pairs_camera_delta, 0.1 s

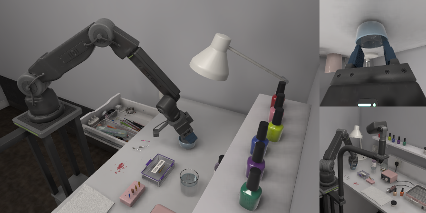R 118 112 956, 52 62 58, -30 -50 81, 51. Camera 670, -5 -84 -54

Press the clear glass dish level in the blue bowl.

position x=+0 y=-1 z=+0 rotation rx=-0.1 ry=+0.0 rz=+0.0 grip=+10
